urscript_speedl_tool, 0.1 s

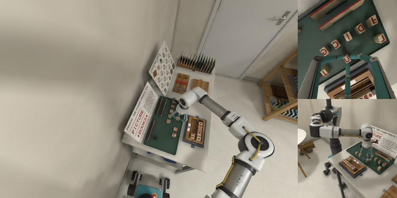R 223 901 413, 2 100 6, 99 -3 16, 25, tips 0 -20 200, 14 8 198, -16 11 199. Camera 936, 0 84 54, 100 0 0

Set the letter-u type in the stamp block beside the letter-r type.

speedl(in_tool([0.004, 0.003, -0.069, 0.00, 0.00, 0.00]), a=5)
rq_move(243)
set_thumb([0.000, 0.000, 0.000])
set_index([0.000, 0.000, 0.000])
set_middle([0.000, 0.000, 0.000])
